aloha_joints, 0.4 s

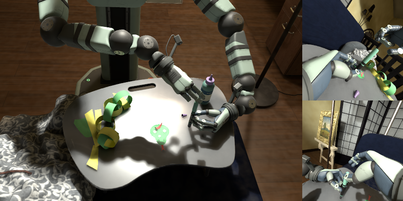R joints 65 -2 109 78 26 37 -66, 538 245 370, 5 67 -74, 93 25 28, 30, tips 13 18 105, 20 61 105, 6 61 105, -9 34 55. L joints 46 48 111 48 8 -68 -37, 545 258 267, -21 -98 -2, -98 21 4, 7, tips 13 -28 105, 20 -47 106, 5 -48 105, -9 -37 47. Torso joints 557. Camera 1044 38 932, -65 9 -75, 6 100 7
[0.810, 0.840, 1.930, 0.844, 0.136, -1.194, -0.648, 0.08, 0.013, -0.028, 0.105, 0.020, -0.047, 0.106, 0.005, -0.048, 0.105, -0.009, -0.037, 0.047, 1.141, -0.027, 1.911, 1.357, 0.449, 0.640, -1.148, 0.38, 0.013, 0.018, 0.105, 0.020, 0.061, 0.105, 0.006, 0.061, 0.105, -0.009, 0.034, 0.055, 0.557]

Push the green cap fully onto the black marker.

[0.809, 0.839, 1.928, 0.841, 0.137, -1.193, -0.649, 0.00, 0.012, -0.040, 0.101, 0.019, -0.039, 0.103, 0.005, -0.043, 0.103, -0.009, -0.037, 0.047, 1.283, -0.141, 1.878, 1.256, 0.674, 0.758, -1.150, 0.38, 0.013, 0.019, 0.105, 0.020, 0.060, 0.105, 0.006, 0.061, 0.105, -0.009, 0.034, 0.055, 0.557]
